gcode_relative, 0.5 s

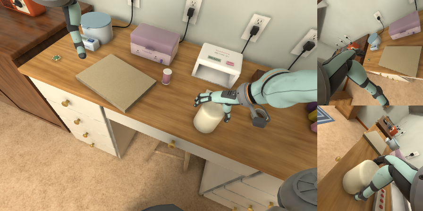R 377 -346 832, 1 0 -100, 82 57 0, 81, tips 13 -13 101, 18 94 101, 3 95 102. L 534 -22 1051, 0 0 -100, -100 0 0, 81, tips 13 31 89, 18 -110 90, 3 -111 91. Camera 196 -36 1255, 50 -30 -81, -39 -92 10

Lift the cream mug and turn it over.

T1 G91 G1 X-0.5 Y0.4 Z-5.0 A0.2 B0.0 C0.0 S72.6
T1 M100 (thumb) -0.1 17.3 4.0
T1 M100 (index) -0.1 -11.8 4.9
T1 M100 (middle) 0.0 -8.0 1.8
T2 G91 G1 X-0.4 Y0.3 Z0.2
